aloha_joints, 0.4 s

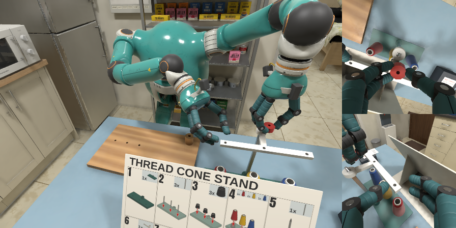R joints 105 3 -46 62 48 -55 110, 590 311 1073, 49 69 -53, 82 -57 1, 34, tips 0 -26 146, 12 25 147, -12 25 147. L joints 141 78 -121 66 -60 92 120, 548 433 1096, 0 1 -100, -36 93 1, 19, tips 0 19 145, 12 -18 146, -12 -17 146. Torso joints 433. Base. Camera 962 313 1409, -75 -27 -60, -30 95 -4
[2.458, 1.356, -2.105, 1.149, -1.040, 1.612, 2.087, 0.15, 0.000, 0.019, 0.145, 0.012, -0.018, 0.146, -0.012, -0.017, 0.146, 1.825, 0.056, -0.803, 1.074, 0.835, -0.966, 1.919, 0.27, 0.000, -0.026, 0.146, 0.012, 0.025, 0.147, -0.012, 0.025, 0.147, 0.433, 0.000, 0.000, 0.000]

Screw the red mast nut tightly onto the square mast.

[2.478, 1.392, -2.108, 1.221, -1.053, 1.604, 2.123, 0.03, 0.000, 0.012, 0.142, 0.012, -0.012, 0.144, -0.012, -0.011, 0.144, 1.825, 0.057, -0.803, 1.075, 0.835, -0.966, 1.920, 0.27, 0.000, -0.026, 0.146, 0.012, 0.025, 0.147, -0.012, 0.025, 0.147, 0.433, 0.000, 0.000, 0.000]
